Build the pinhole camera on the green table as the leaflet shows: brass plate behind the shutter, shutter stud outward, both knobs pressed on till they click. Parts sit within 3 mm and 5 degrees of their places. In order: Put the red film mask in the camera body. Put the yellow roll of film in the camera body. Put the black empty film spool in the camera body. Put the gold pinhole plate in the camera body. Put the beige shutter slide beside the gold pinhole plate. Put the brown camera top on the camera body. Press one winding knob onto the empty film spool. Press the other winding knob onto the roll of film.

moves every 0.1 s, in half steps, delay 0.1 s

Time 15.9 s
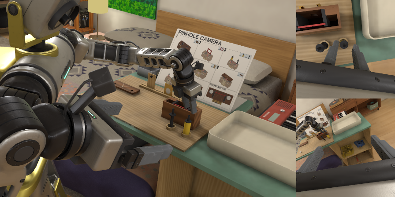C526 R503568363566534568567515428110e436615327 L550640519530593519553500415031e484606558

L499544503
L498528501
L500514500
hold
hold
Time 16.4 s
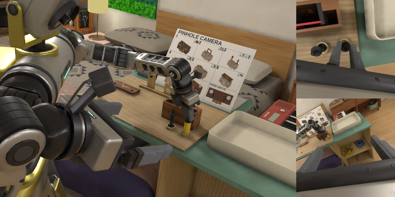C526 R503568363566534568567515428110e436615327 L550648520530593519552501415020e482609559

L499500498498500501480
hold
hold
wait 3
L500472500
L501444502
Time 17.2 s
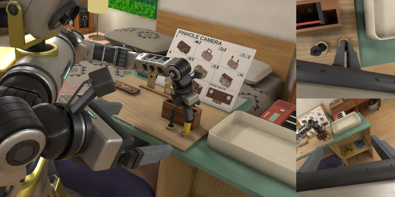C526 R503568363566534568567515428110e436615327 L550649520530594519552500415007e482610559

L502430506500508500500
L505426511500516500500
L511422528500522500500
L519422546500528500500
L522444558500528500500
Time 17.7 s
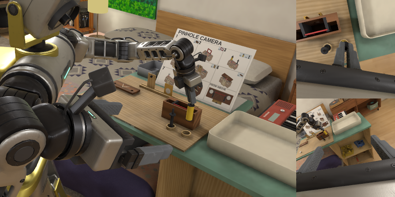C526 R503568363566534568567515428110e436615327 L551630523532593515543500410007e483602561

L523474562499524498500
L519506546501516497500
L511526526502510499500
L505528511
L501520502500502500500
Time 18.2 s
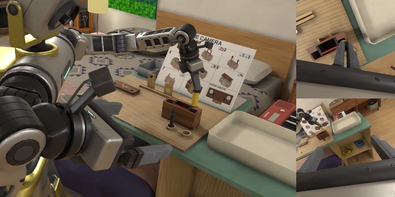C526 R503568363566534568567515428110e436615327 L556625535535593509525500403007e479598565

hold
hold
L500500500
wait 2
L500506500
L500510500501500502500
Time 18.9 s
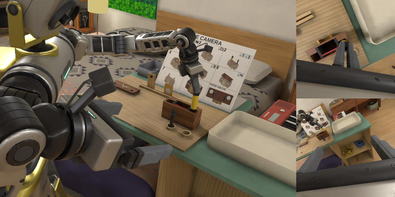C526 R503568363566534568567515428110e436615327 L556628536535593509524500403007e478599566

L500512500
L500510500
L500510500
L500510500
hold
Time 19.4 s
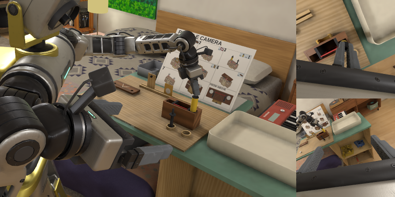C526 R503568363566534568567515428110e436615327 L556631536534594509524501403007e478600566

L500502500
hold
hold
L500520500
L500540500
L500550500
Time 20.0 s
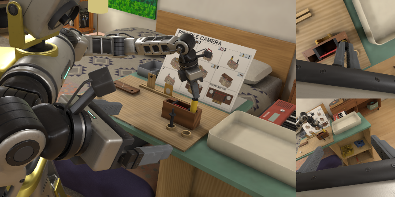C526 R503568363566534568567515428110e436615327 L556635536534594509524501403007e477601566

L500548500
L498544501
L498538501
L500522500
hold
